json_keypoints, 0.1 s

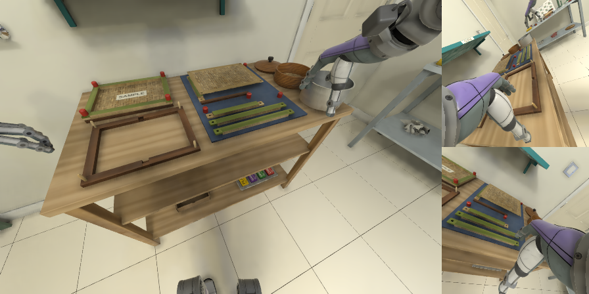R 491 -267 190, 0 0 -100, 100 1 0, 96, tips 15 -12 123, 23 106 124, 6 106 125, -10 40 67. L 398 402 126, 12 -13 -98, -63 75 -18, 92, tips 15 7 124, 21 -100 126, 4 -100 125, -12 -101 122. Base. Head -5 50. Camera 189 -7 384, 64 -6 -76, -9 -100 0
{"right": {"points": [490.8, -267.1, 310.2, 433.1, -267.2, 190.0, 549.1, -266.6, 190.4], "thumb": [15.0, -12.3, 123.0], "index": [23.3, 105.5, 124.3], "middle": [6.1, 106.3, 125.3], "ring": [-10.2, 40.3, 66.6]}, "left": {"points": [383.2, 417.5, 243.6, 361.9, 444.0, 115.6, 433.1, 359.6, 135.5], "thumb": [15.3, 6.9, 124.2], "index": [21.0, -100.2, 125.6], "middle": [4.1, -100.5, 125.3], "ring": [-12.4, -100.9, 121.6]}, "base": [0.0, 0.0, 0.000], "head": [-0.086, 0.871]}

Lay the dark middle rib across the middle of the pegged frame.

{"right": {"points": [492.3, -266.6, 309.9, 434.2, -266.9, 189.9, 550.2, -266.1, 189.8], "thumb": [14.9, -12.0, 123.1], "index": [22.6, 105.6, 124.3], "ring": [-10.0, 39.9, 66.7]}, "left": {"points": [384.2, 417.8, 243.2, 362.8, 444.1, 115.2, 433.8, 360.0, 134.9], "index": [21.0, -99.7, 125.4], "middle": [4.0, -101.2, 125.3], "ring": [-12.5, -100.7, 121.6]}, "base": [42.6, -17.7, 0.049], "head": [-0.085, 0.871]}
